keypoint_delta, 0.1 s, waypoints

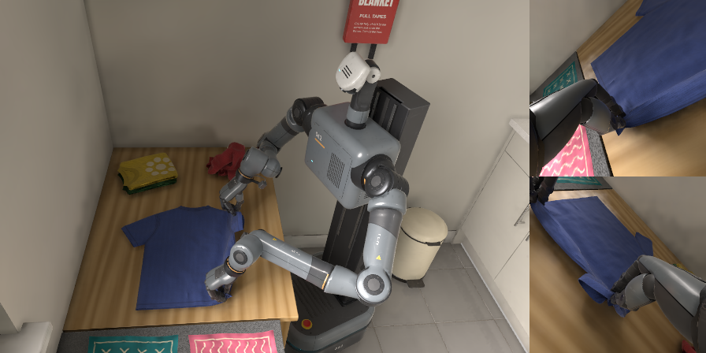R -27 1070 1055, 18 98 2, -93 17 -31, 0, tips 15 39 124, 24 51 125, 6 51 125, -13 48 121. L -45 1113 747, 21 98 3, 97 -21 11, 0, tips 16 -38 124, 24 -51 125, 6 -51 125, -13 -47 121. Base. Camera 1156, 5 65 76, 100 -8 0

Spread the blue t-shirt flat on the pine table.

R454487496515496501515499501t506535483i498477489m500489494r500500500 L480497497522492502522495502t505463481i498522489m500511495r500499500
